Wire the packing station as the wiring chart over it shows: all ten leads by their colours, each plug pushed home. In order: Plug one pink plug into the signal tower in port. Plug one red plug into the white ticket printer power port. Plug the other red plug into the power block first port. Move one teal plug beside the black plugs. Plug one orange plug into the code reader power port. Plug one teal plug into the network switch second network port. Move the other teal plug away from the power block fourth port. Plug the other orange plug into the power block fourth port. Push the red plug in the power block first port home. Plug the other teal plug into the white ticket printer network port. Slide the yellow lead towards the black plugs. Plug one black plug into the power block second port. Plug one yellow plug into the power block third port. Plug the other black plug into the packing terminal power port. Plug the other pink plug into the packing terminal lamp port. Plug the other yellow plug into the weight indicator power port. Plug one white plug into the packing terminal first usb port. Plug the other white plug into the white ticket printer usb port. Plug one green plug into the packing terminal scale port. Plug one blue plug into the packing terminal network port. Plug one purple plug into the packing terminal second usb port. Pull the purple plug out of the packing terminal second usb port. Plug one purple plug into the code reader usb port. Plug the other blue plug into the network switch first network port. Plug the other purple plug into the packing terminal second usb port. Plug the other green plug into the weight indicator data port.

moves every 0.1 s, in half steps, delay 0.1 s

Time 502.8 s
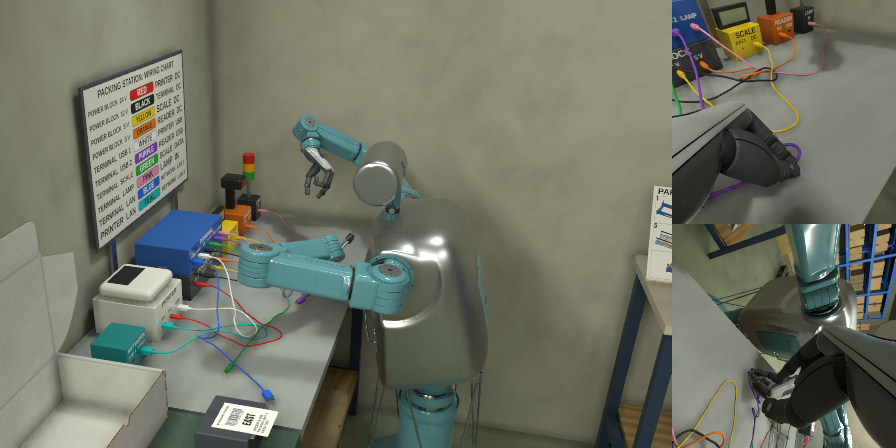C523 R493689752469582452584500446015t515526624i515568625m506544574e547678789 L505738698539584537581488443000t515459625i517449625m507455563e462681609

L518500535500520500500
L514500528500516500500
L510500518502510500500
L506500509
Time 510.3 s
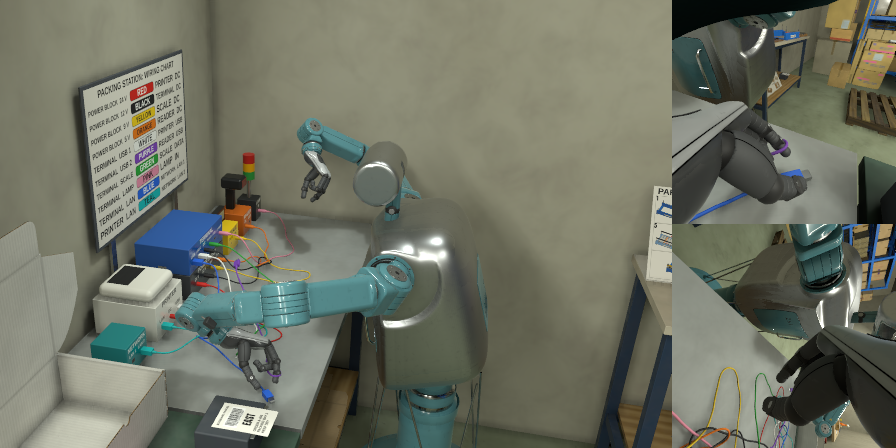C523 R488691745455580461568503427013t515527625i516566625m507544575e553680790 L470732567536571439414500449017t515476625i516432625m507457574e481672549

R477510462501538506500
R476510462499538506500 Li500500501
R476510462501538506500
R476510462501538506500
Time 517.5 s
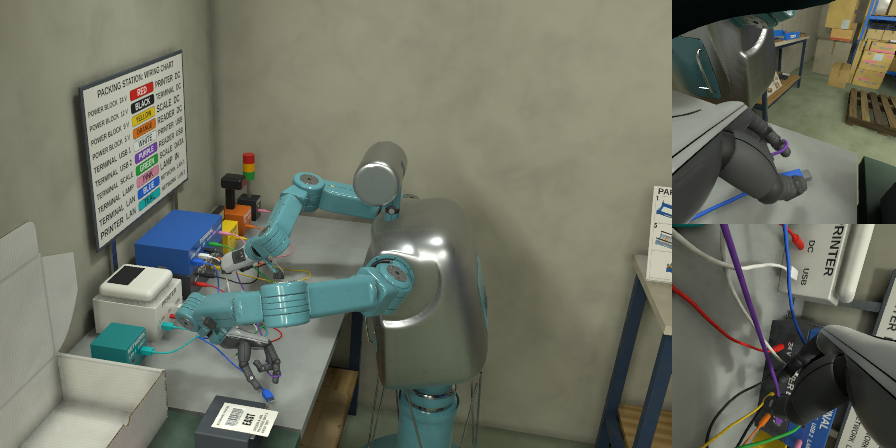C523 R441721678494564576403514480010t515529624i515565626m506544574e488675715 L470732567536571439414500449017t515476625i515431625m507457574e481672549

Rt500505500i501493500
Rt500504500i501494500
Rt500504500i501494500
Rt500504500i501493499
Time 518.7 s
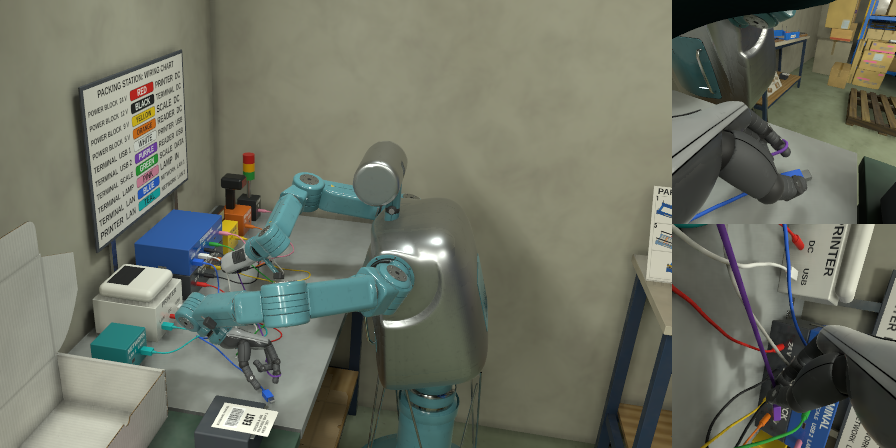C523 R441721678494564576403514480000t516538625i517550625m506544573e488675715 L470732567536571439414500449017t515476625i515431625m507457574e481672549

Rm500500497
Rm500500497
Rm500500497
Rm500500497
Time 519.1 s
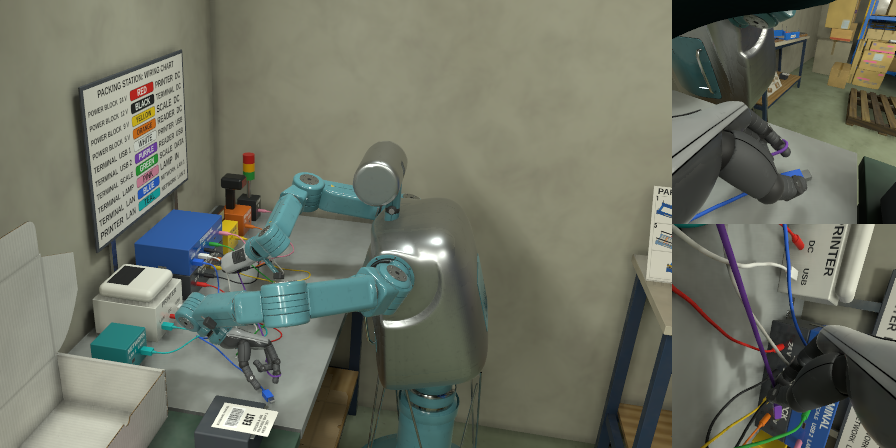C523 R441721678494564576403514480000t516539625i517550625m506544569e488675715 L470732567536571439414500449017t515476625i515431625m507457574e481672549

Rm500500497
Rm500500497
R498496502m500500497
R499490504
R499484504m500501498
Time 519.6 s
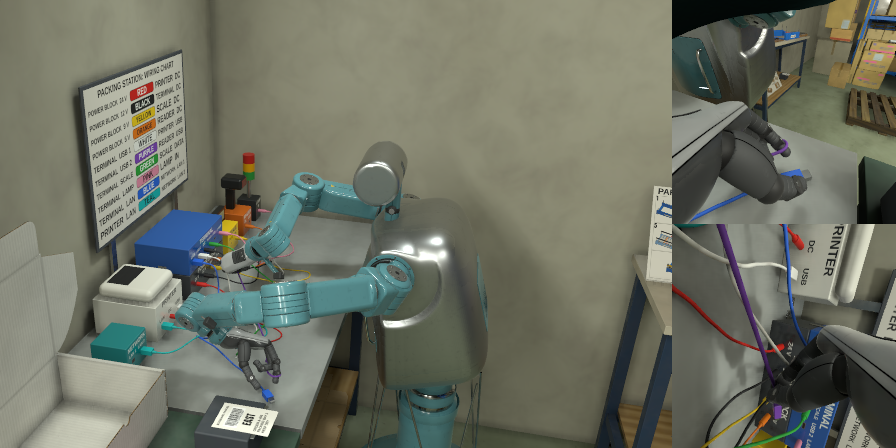C523 R441721678494564576403514480000t516539625i517550625m506544565e488675715 L470732567536571439414500449017t515476625i515431625m507457574e481672549

R501480504
R505478503
R508476500
R508480500
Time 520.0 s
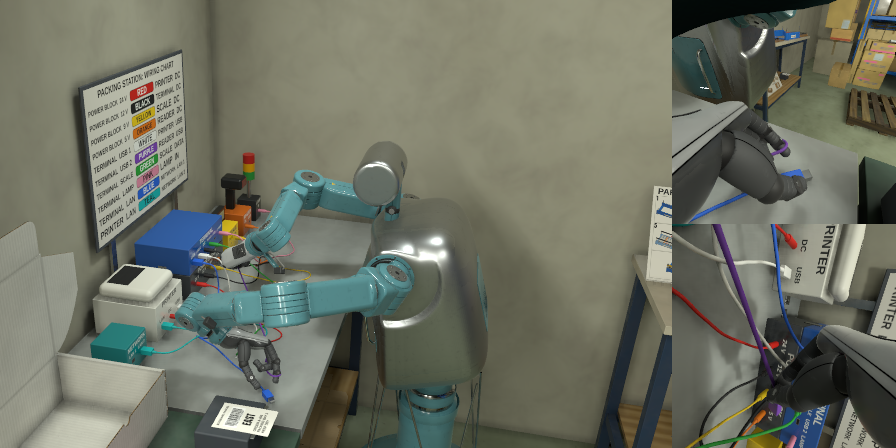C523 R441717678494564576403514480000t516539625i517550625m506545563e488673715 L470732567536571439414500449017t515476625i515431625m507457574e481672549

hold
Li500502500
hold
hold
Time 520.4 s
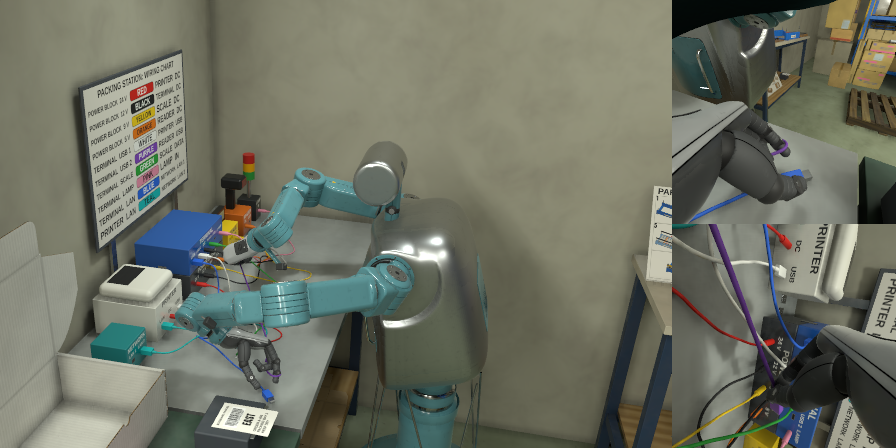C523 R442714678494564576403514480000t516539625i517550625m506545563e489671716 L470732567536571439414500449017t515476625i515431626m507457574e481672549

R504494507
R510488516 Li501502499
R515482521
R517478523
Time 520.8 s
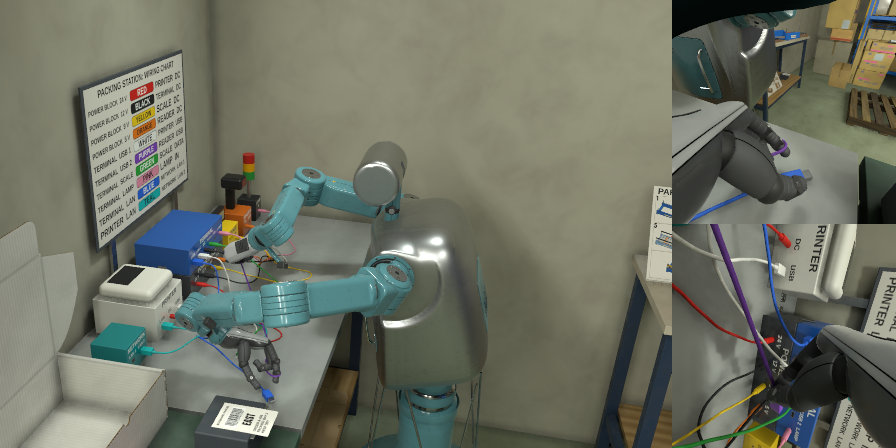C523 R443713679493564576403514480000t516539625i517550625m506545563e489671717 L470732567536571439414500449017t515476625i514430626m507457574e481672549

R519470522502500500500e511466524 Li502504500
R521466520e516452517
R523466513e519448510
R521470512e518452508 Li502508499
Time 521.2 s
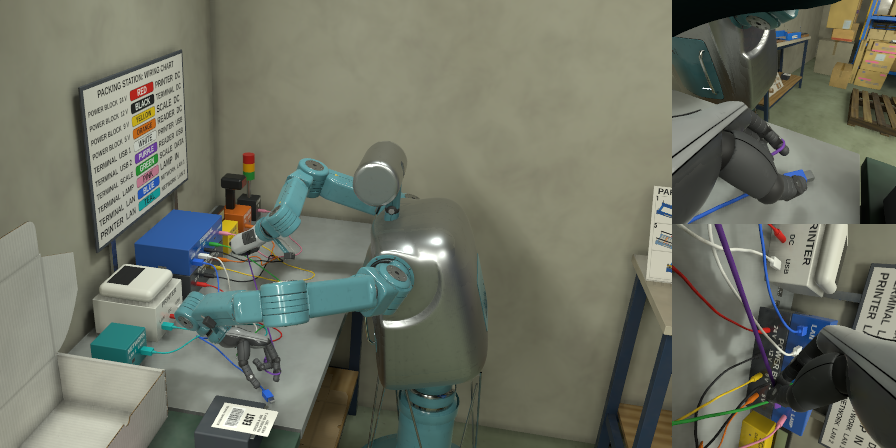C523 R448708682493564576403514479000t516539625i517550625m506545563e491665721 L470731568536571440414500448019t515476625i514428626m507457574e481672549

R512482510e513472505
Li503509499
hold
hold
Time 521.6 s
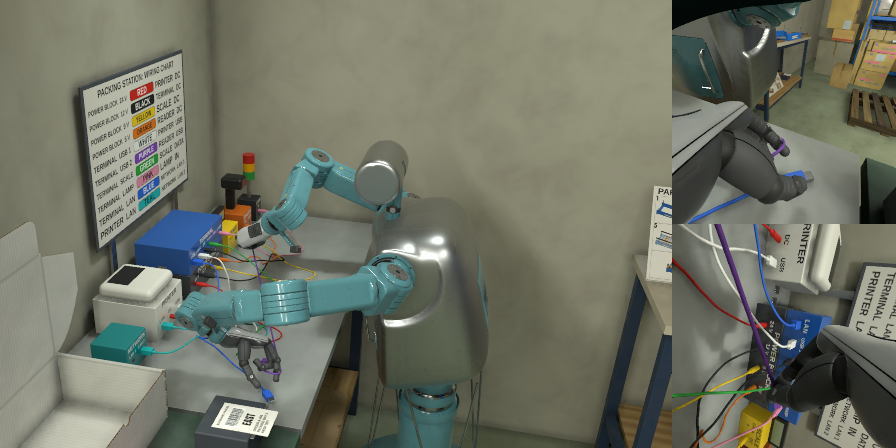C523 R451704683493564576403514479000t516539625i517550625m506545563e493659721 L470732567537571439414500448017t515476625i515430625m507457574e481672549

hold
hold
hold
Li501504499
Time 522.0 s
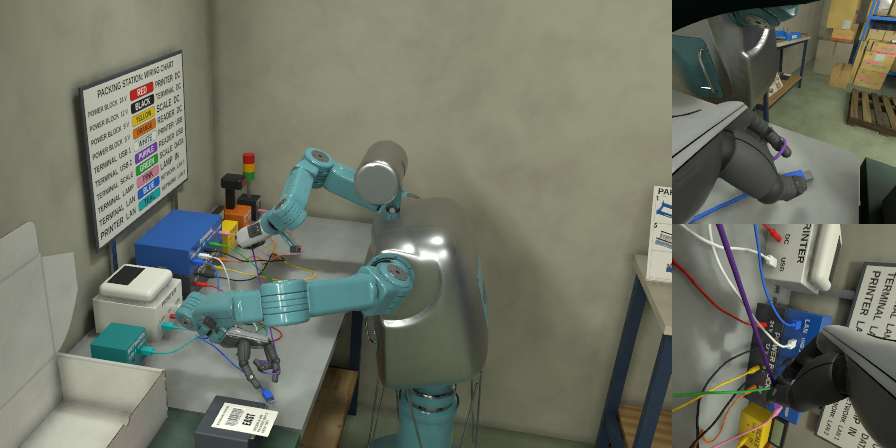C523 R451704683493564576403514480000t516539625i517550625m506545563e493658721 L470732567536571439414500449016t515476625i516433625m507457574e481672549

R499498506
hold
Li500503500
Li500502500
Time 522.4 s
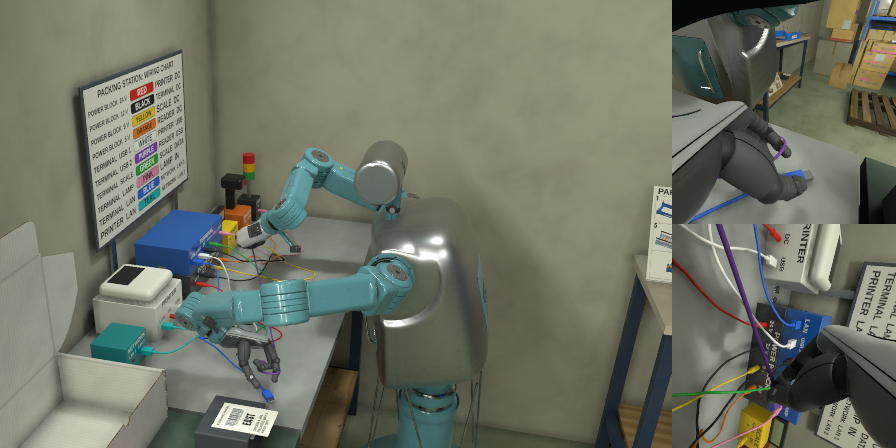C523 R451704683493564577403514480000t516539625i517550625m506545563e493658721 L470732567536571439414500449016t515476625i516433625m507457574e481672549

R499502504
R505508497500500502500e504492499
R512518489499498504500e502494489
R521532475499496506500 Li501502500
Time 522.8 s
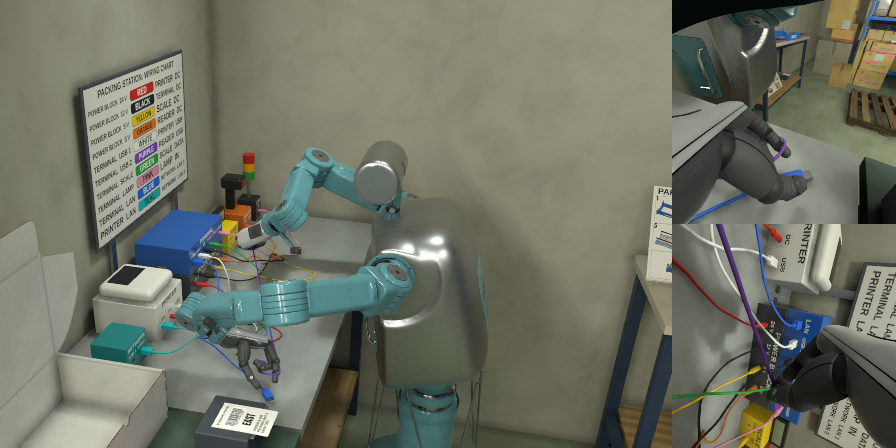C523 R451705682493564576403513479000t516539625i517550625m506545563e493658721 L470732567536571439414500449016t515476625i515433625m507457574e481672549

R529546465498496509500
R537562455498496511500 Li500499500
R541570452496494511500e483548459 Li499498500
R536570457498494509500e480568463 Li499497500
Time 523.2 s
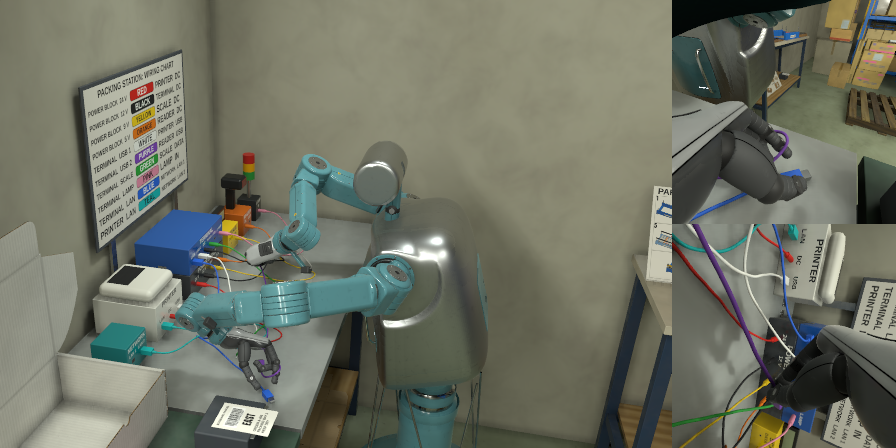C523 R458716674486564575403506476000t516539625i517550625m506545563e492661715 L470732567536571439414500449016t515476625i516434625m507457574e481672549

R528560467498496509500e484562473
R520544479497496507500
R514534487
R509538492e494534493
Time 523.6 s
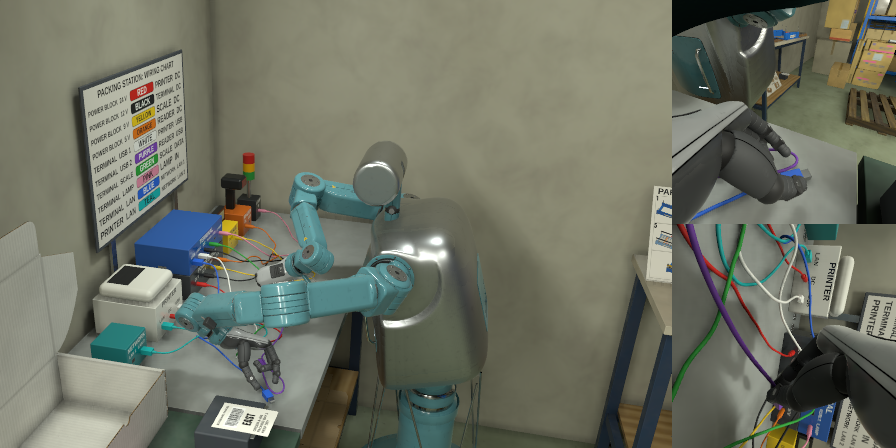C523 R463727668480565573404500473000t516539625i517550625m506545563e488673709 L470732567536571439414500449017t515476625i515431625m507457574e481672549

R503546495500500500500e494542493
R502544498e496536493
R502536498e497530495
R502528498e498524498
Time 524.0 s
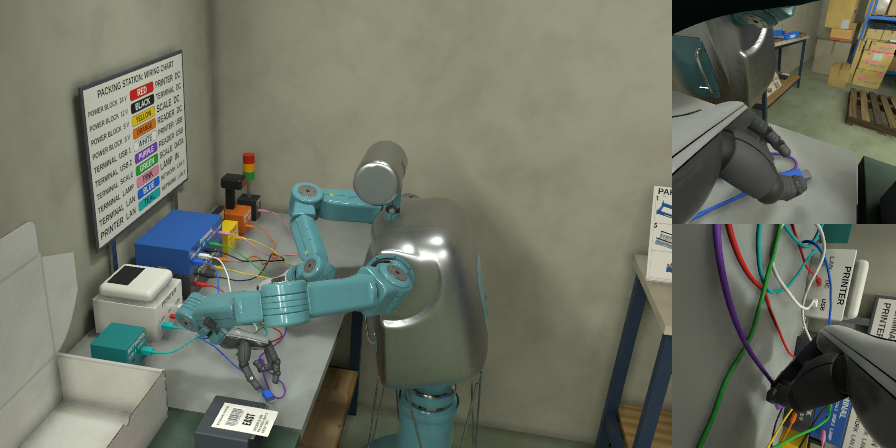C523 R464736667480565574404500473000t516539625i517550625m506545563e488680707 L470732567536571439414500449017t515476625i515431625m507457574e481672549

R500520498e500518498
R500510498
hold
hold
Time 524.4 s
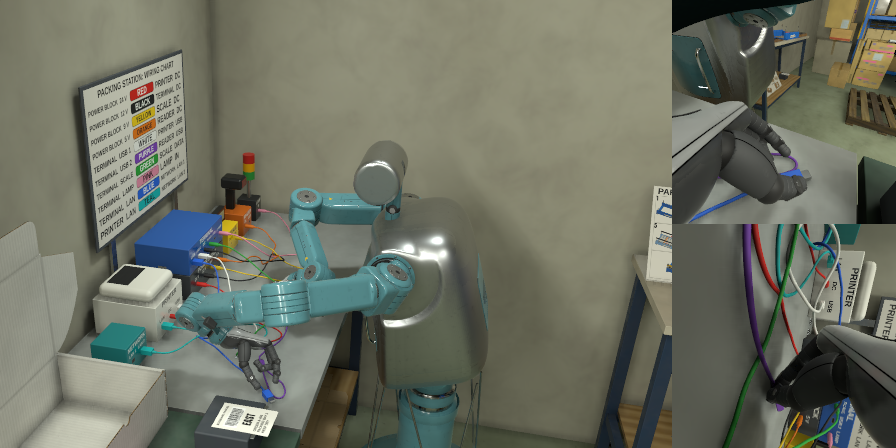C523 R464739667480565574404500473000t516539625i517550625m506545563e487684706 L470732567536571439414500449017t515476625i515431625m507457574e481672549

Rt500514496i502488496
hold
Rt500512496i502489496
hold
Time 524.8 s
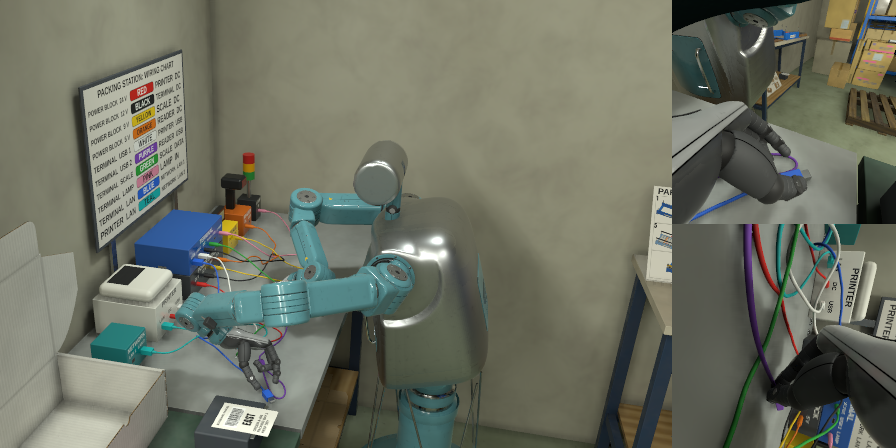C523 R464739667480565574404500473000t515539625i517551625m506545563e487684706 L470732567536571439414500449017t515476625i515431625m507457574e481672549

R500498502
R503492503t501513496
R508484507498502500500t500512496e500478502
R513478514498506500500t500510497i501491497e502462502
